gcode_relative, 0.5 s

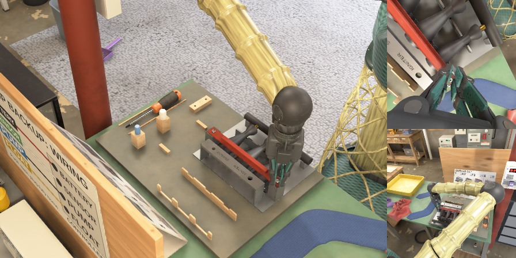R 668 -192 97, 0 0 -100, -39 92 0, 9. Camera 1481 71 1108, -59 -37 -72, -54 84 1

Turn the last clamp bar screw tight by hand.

G91 G1 X0.0 Y8.0 Z-0.2 A-0.1 B-0.1 C-48.8 S0.0
